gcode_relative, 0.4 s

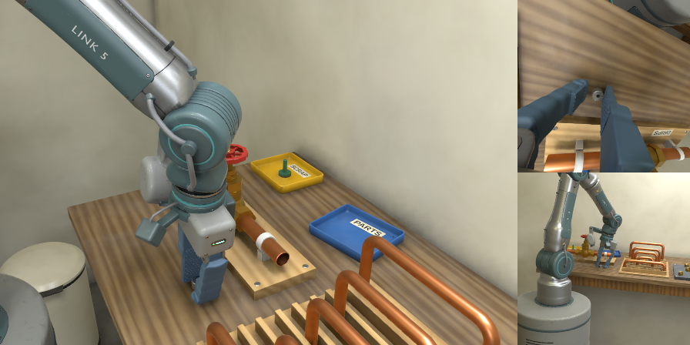R 359 -142 15, 0 23 -97, 0 97 23, 27. Camera 164 -661 458, 44 77 -46, 87 -49 0

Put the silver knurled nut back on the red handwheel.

G91 G1 X-0.3 Y-0.4 Z-1.1 A0.1 B0.2 C0.0 S0.2
